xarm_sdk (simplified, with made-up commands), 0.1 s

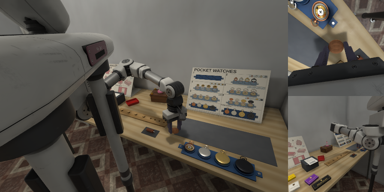R 234 -431 72, 0 1 -100, -35 94 1, 43. Base. Camera -292 -298 548, 89 1 -45, -5 -99 -11
arm.set_servo_cartesian([233.8, -430.6, 72.5, 179.6, 0.1, -159.5])
arm.set_gripper_position(330)
base.move(0.0, 0.0, 0.0)

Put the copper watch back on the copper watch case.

arm.set_servo_cartesian([185.0, -463.3, 69.8, 179.9, -0.1, -159.5])
arm.set_gripper_position(306)
base.move(-0.1, -0.1, 0.0)
